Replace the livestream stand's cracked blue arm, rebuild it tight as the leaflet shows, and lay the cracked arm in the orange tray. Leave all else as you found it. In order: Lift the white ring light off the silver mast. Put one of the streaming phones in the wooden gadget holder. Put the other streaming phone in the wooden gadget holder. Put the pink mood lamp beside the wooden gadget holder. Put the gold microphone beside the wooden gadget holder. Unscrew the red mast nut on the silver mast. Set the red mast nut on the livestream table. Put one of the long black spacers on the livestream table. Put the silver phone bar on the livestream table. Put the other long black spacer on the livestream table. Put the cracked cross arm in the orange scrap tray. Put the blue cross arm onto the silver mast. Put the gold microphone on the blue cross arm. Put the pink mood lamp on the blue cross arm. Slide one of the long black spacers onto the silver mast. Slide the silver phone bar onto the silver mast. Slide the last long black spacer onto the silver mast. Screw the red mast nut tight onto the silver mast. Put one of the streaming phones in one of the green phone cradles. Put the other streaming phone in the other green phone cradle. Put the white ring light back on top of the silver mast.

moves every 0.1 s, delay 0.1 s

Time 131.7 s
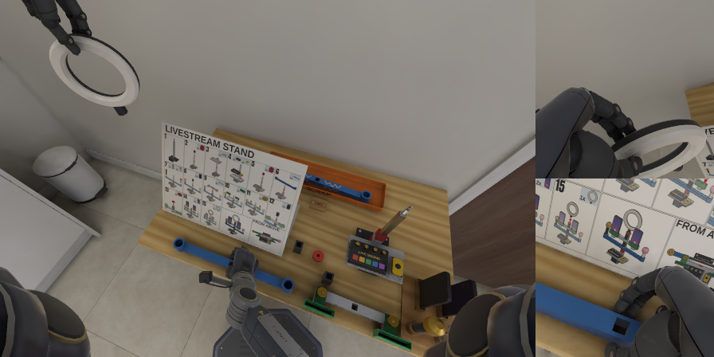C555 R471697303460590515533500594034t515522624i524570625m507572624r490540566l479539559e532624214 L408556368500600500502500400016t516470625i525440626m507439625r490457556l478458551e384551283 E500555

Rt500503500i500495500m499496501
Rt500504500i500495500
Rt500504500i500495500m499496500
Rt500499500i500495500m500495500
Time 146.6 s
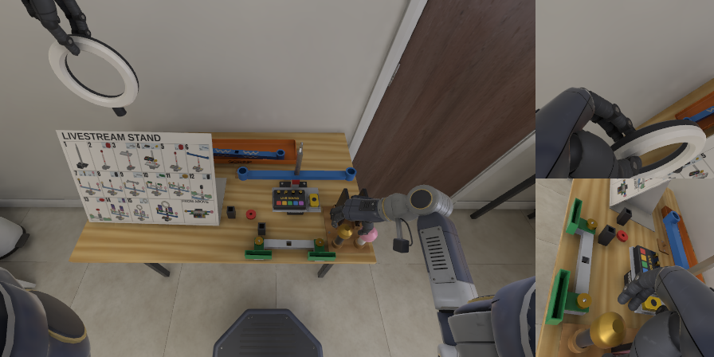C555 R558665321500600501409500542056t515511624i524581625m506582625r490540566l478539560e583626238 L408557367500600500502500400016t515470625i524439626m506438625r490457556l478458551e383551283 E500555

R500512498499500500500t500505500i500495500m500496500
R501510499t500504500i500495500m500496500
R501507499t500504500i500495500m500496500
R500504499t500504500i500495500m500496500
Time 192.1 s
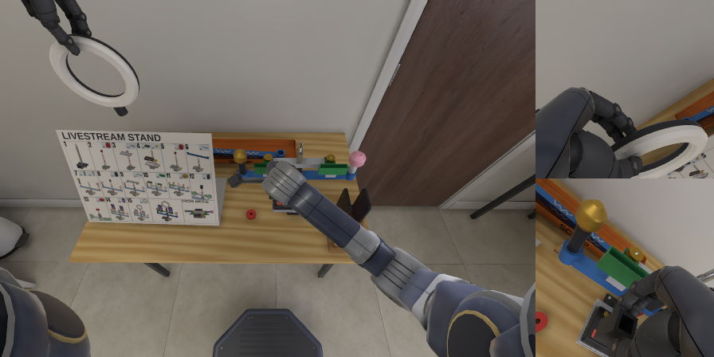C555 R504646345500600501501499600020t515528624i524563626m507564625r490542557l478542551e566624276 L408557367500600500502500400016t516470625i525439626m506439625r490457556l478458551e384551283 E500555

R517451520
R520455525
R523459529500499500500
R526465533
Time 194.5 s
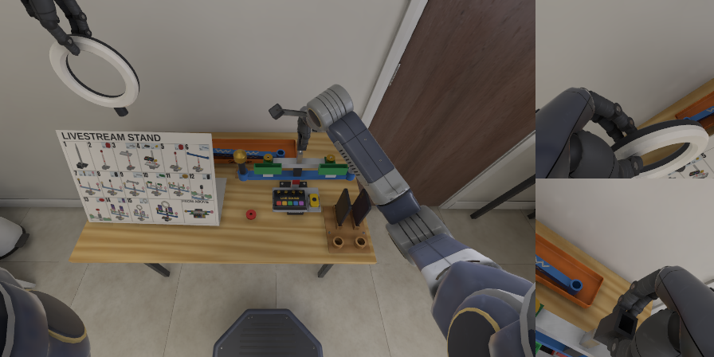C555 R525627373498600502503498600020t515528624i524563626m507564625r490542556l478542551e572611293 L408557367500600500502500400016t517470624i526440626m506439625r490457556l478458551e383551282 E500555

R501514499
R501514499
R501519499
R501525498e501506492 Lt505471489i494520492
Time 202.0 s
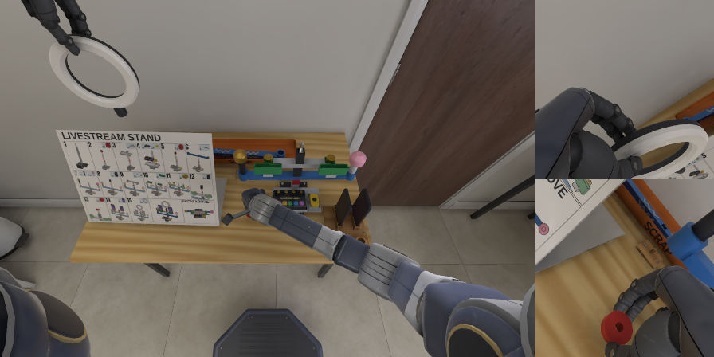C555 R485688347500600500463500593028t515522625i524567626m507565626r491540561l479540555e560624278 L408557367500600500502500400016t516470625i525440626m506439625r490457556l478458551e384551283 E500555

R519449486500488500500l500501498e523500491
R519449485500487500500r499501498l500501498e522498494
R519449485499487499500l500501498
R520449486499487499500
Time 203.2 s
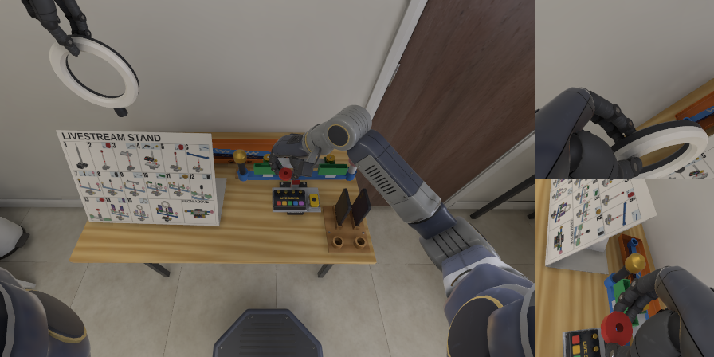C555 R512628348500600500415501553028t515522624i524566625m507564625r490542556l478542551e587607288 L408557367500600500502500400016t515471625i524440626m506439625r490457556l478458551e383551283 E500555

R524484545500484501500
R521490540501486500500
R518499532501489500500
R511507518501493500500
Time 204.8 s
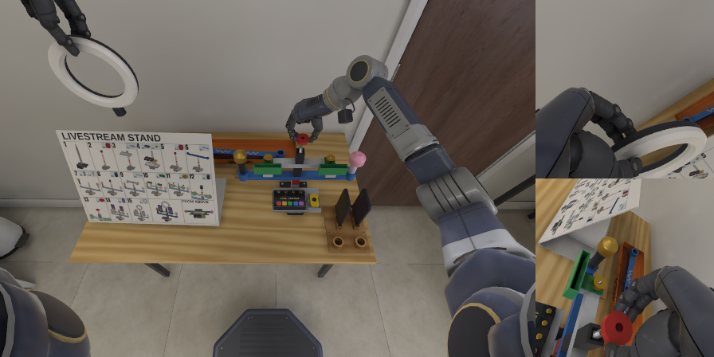C555 R524626374499600501403499526029t515521624i524567625m506564625r490543556l478542551e582593303 L408557367500600500502500400016t515471625i524440626m506440625r490457556l478458551e383551282 E500555

hold
R500500498 Lt505471489m500510495
R500502498500500501500t500511498m500496499
R501504498
R501505498
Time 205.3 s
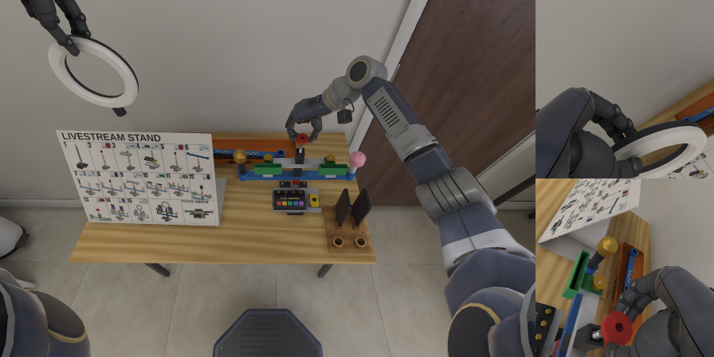C555 R523626374499600501403498526029t515521624i524567625m506564625r490543556l478542551e582593303 L408557367500600500502500400016t516471625i524440626m506439625r490457556l478458551e383551282 E500555

R501505498
R501505499
R501505499e500499501
R500505499e500499501
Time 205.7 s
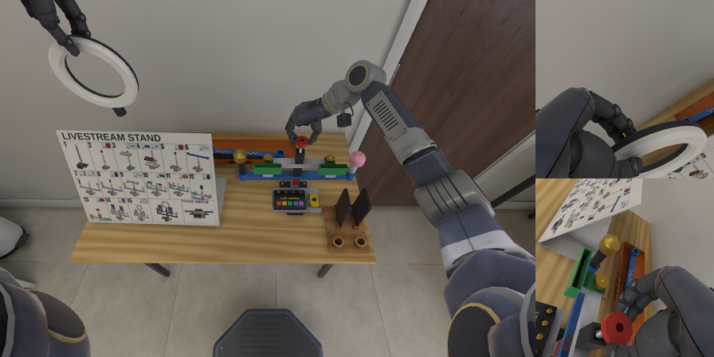C555 R524629374498600501403498526029t514522624i524567625m506565626r490543556l478542551e582595302 L408557367500600500502500400016t516471625i525440626m507440625r490457556l478458551e383551282 E500555

R501505499
R501505499
R501506499
R500505499
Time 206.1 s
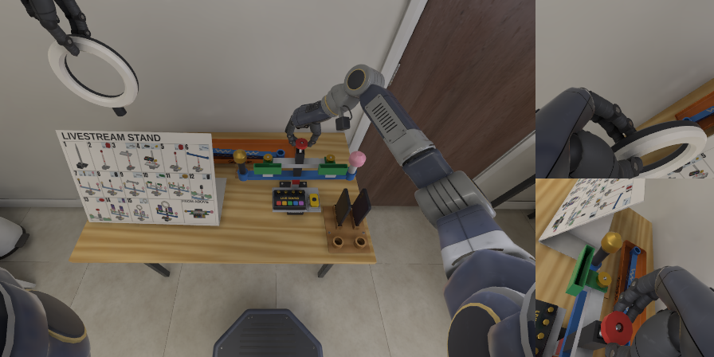C555 R523631374498600501403498526029t514522624i524567625m506564626r490543556l478542551e582595302 L408557367500600500502500400016t516471625i525440626m507440625r490457556l478458551e383551283 E500555

R500505499
R501505499
R501505499t501511498i499493498
R500505499
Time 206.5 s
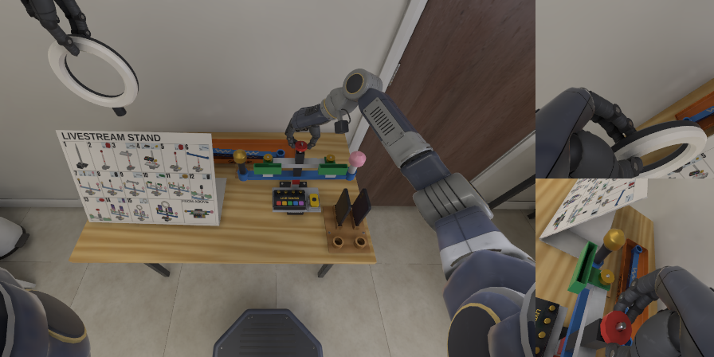C555 R523634374498600501403498526028t514522624i524567625m506564625r490543556l478542551e582596301 L408557367500600500502500400016t516471625i525440626m507440625r490457556l478458551e383551283 E500555

R500505499
R500503499t501512498
R501499499t501514497i498493498
Lt504470489i496519492m499509496
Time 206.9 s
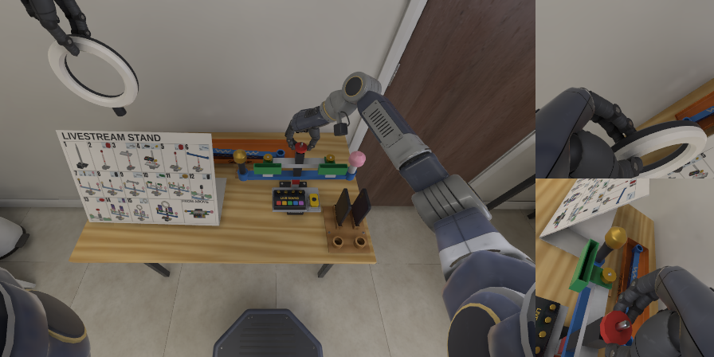C555 R523635375498600501403498526028t514521624i524566625m506563625r490543556l478542551e581597301 L408556367500600500502500400016t516471625i525440626m507440625r490457556l478458551e383551283 E500555

Rm500496498
hold
hold
hold
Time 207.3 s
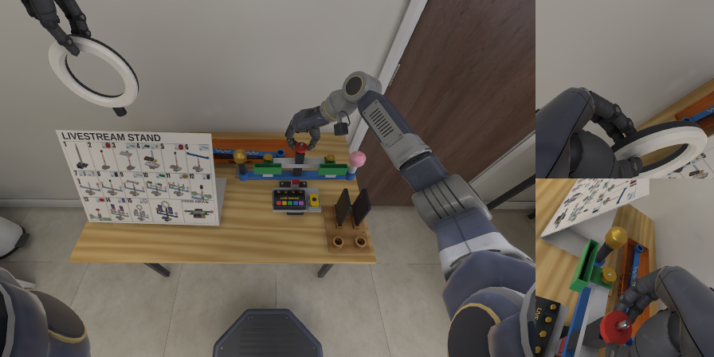C555 R524635374498600501403498526027t514522624i524566625m506563625r490543556l478542551e581596301 L408557367500600500502500400016t515471625i525440626m506439625r490457556l478458551e383551283 E500555

R500500499500519500500
R500500499500539500500
R500500498500546501500
R499500499500546501500
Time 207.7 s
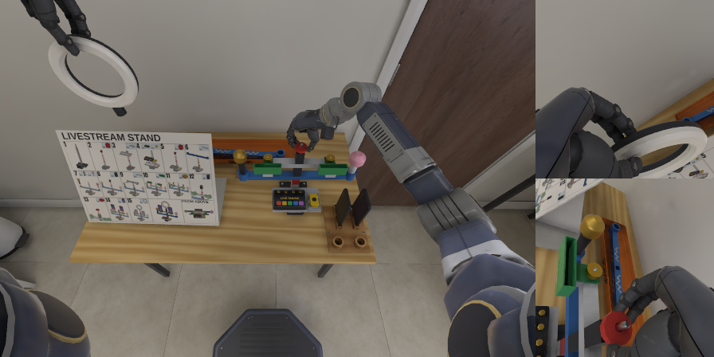C555 R524635374499600501419499559027t513522624i523566625m506563625r490543556l478542551e584601297 L408557367500600500502500400016t515471625i525440626m506439625r490457556l478458551e383551283 E500555

R499500499499546501500
R498500499500543501500t505515497
R498499499501528501500e492504501
hold
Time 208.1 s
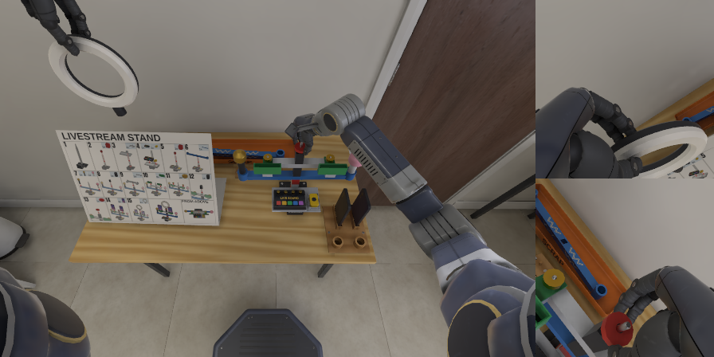C555 R524635374498600501470499595027t511521624i523565625m506563624r490543556l478542551e582607292 L408556367500600500502500400016t515471625i525440626m506439625r490457556l478458551e383551283 E500555

hold
R497499499500500500500t507515498
Rt506512498i499495499m500498499
R499499500503500501500t502504500i500498500m500499500
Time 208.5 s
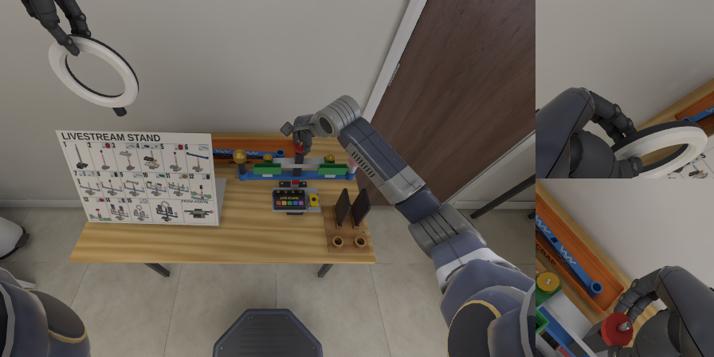C555 R524635374498600501474499597027t511521624i523565625m506563624r490543556l478542551e581607292 L408556367500600500502500400016t515471625i525440626m506439625r490457556l478458551e383551283 E500555

R502499500505500501500t500499500i500501500m500501500
R504500500507500501500t500499500i500503500m500503500
R506500500508500502500t500498500i500504500m500504500
R507500500507500502500t500497499i500505500m500505500
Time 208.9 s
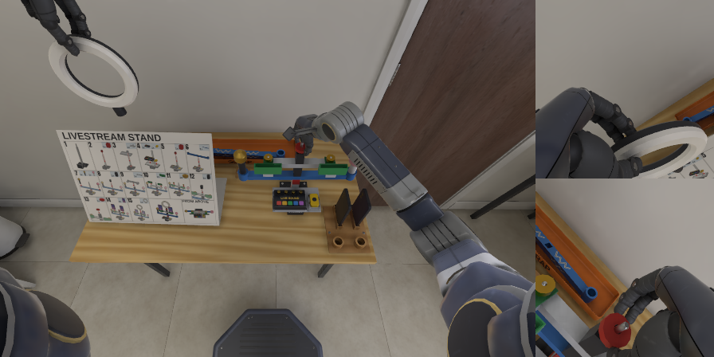C555 R525635375497600509474490596033t511518624i523567625m506565624r490543556l478542551e583609289 L408557367500600500502500400016t515471625i525440626m506439625r490457556l478458551e383551283 E500555

R505499500507500502500t502490499i500513500m500516500r500498504l501498502
R493499503504498501500t503491500i500512501m500515501l500499503
R480499506501495500500t503496500i500509500r500498507l500498506
R478499508501494500500t502501500r500500504l500500504 Lt506470489i496520491
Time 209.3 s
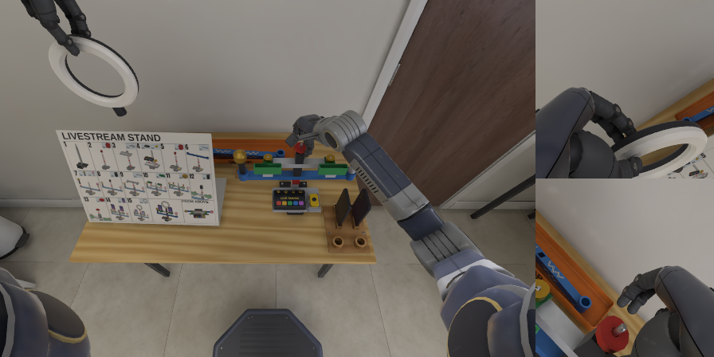C555 R523635377494599516472483595056t513508624i523580625m506580625r490541559l478540554e583612285 L408556367500600500502500400016t515471625i525440626m506439625r490457556l478458551e383551283 E500555

R482499508501494501500t503506501i500502500r500500502l500500502
R489499513501495500500t503510501r500500502l500500502
R496499518500495500500t500513500
R506499518500494500500t497515500r500500502
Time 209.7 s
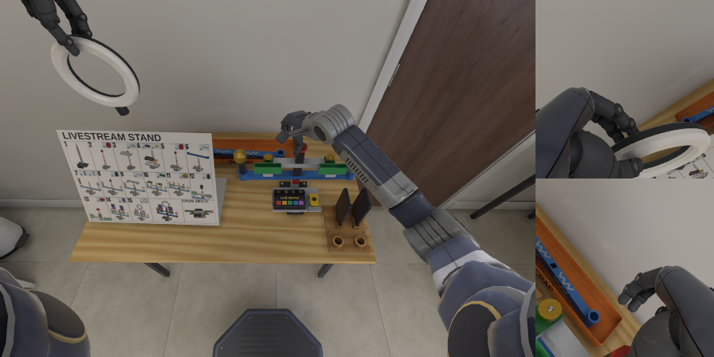C555 R516635381493599516464483592063t520504624i523582625m506582626r490541563l478540558e580609291 L408557367500600500502500400016t516472625i527442625m506439625r490457556l478458551e383551283 E500555

R516499514501494500500t494512500r500500502l501500501
R522500504501494500500t491506500
R522501494500494500500t490498500e514498493
R516502486500494500500t492492500l500499501
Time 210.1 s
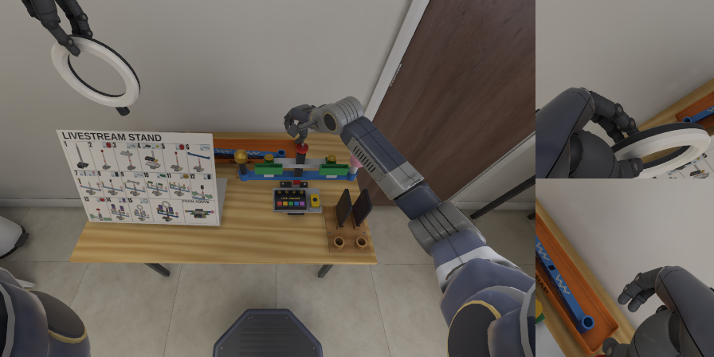C555 R521634385492598516457482588041t517526624i523582625m506582626r490541566l479540559e582606292 L408557367500600500502500400016t516472625i527442625m506439625r490457556l478458551e384551282 E500555

R509502481500494500500t495486500
R499502480499494500500t499484501
R492501482499494500500t503485501
R486501486500494500500t507489501
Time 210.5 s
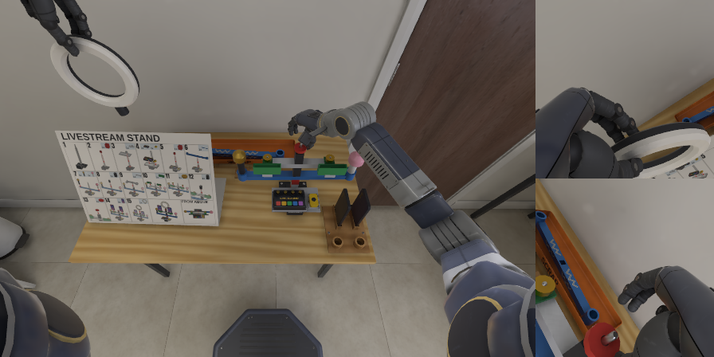C555 R523635379491598515449482584053t506513623i523582625m506582626r490541566l479539560e586607288 L408556367500600500502500400016t516472625i527442625m506439625r490457556l478458551e383551282 E500555

R483500491500494501500t510495501
R482500498499494501500t511501501
R483499506500494501500t510507501 Lt507469488i493519491
R488498513501494500500t506511500
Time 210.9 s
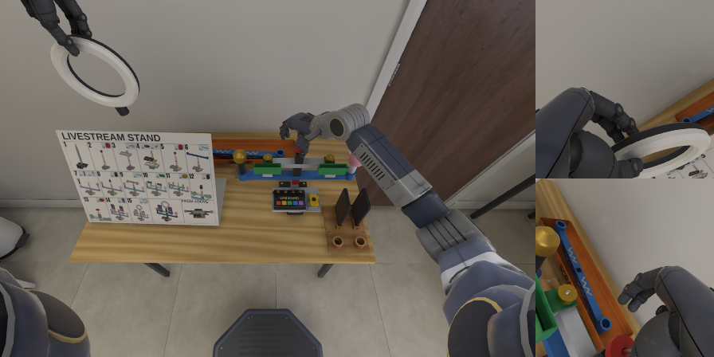C555 R517635377489599513441483579068t516499624i523582625m506582626r490541566l479539560e585608290 L408556367500600500502500400016t516472625i527442625m506439625r490457556l478458551e383551283 E500555

R496499517500495500500t501514500
R507499516500495500500t496514500
R516499512501494500500t493511500
R522500504501494500500t491504500
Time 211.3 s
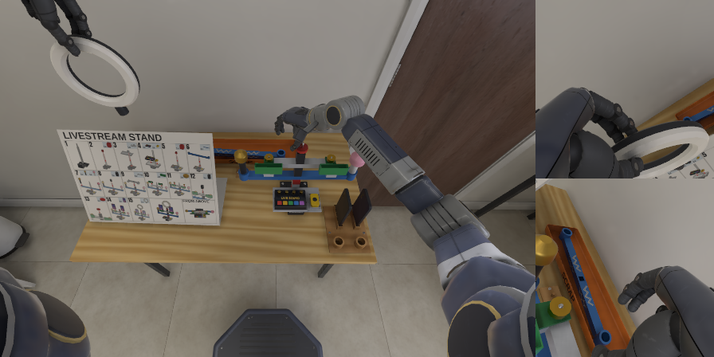C555 R515635383488598513435483574051t527516624i523582625m506582626r490541566l479539560e583604295 L408557367500600500502500400016t516472625i526441625m506439625r490457556l478458551e384551283 E500555

R523502494500494500500t488497501
R518503485500493500500t487490501e511502491
R510504480500493500500t490482502
R500504478499494500500t497478502
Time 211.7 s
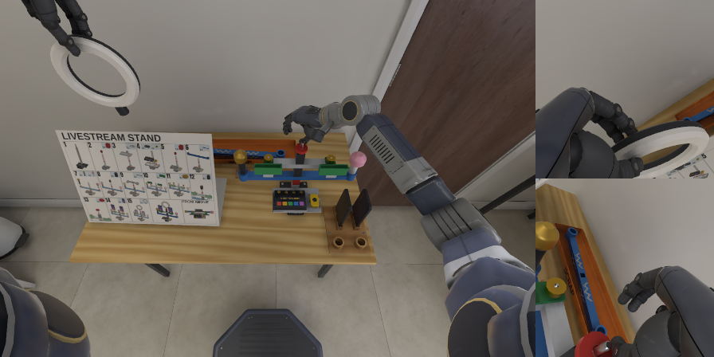C555 R522634381487598513429482568040t509526622i523582625m506582626r490541566l479539560e586603292 L408557367500600500502500400016t516472625i526441625m506439625r490457556l478458551e383551282 E500555

R492502480499494500500t503482501
R486500486499494500500t507489500
R483500492499494501500t510496501
R482500499500494501500t511502501 Lm500508496
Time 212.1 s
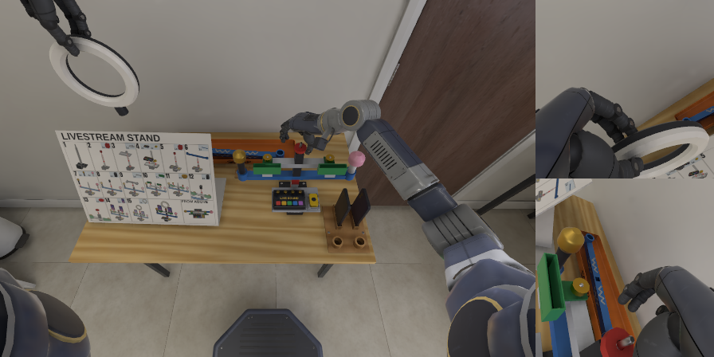C555 R518635375486598511423483562066t507501623i523582625m506582626r490541566l479539560e587605291 L408556367500600500502500400016t516472625i526441625m506439625r490457556l478458551e383551283 E500555

R483500506500494501500t510507501
R489499513500494500500t504512501
R497499517501494500500t498514500
R508499516501494500500t494515500
